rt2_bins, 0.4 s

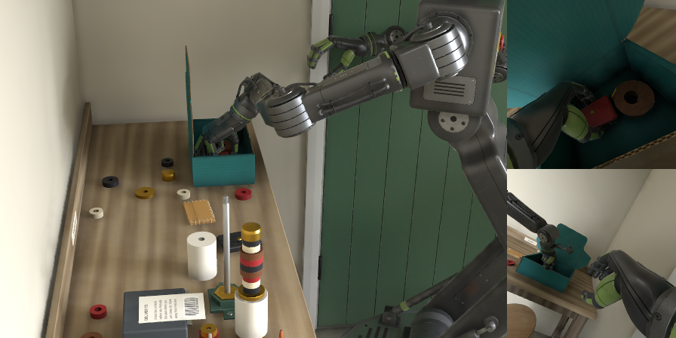R 377 -197 192, 53 48 -70, 65 30 70, 36, tips 15 21 124, 21 73 125, 4 72 125, -12 73 122, -27 75 109. L 569 82 28, 2 -4 -100, -91 -41 0, 52, tips 14 -12 124, 24 -78 126, 6 -79 125, -10 -42 56, -22 -42 51. Base. Camera -95 1810 933, 28 -85 -45, -95 -31 0

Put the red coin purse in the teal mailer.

0 128 128 128 128 128 128 160 128 128 128 128 128 128 128 128 128 128 128 128 128 128 128 128 128 128 128 128 128 82 129 131 128 128 123 128 128 123 128 128 129 133 128 129 132 128 128 128
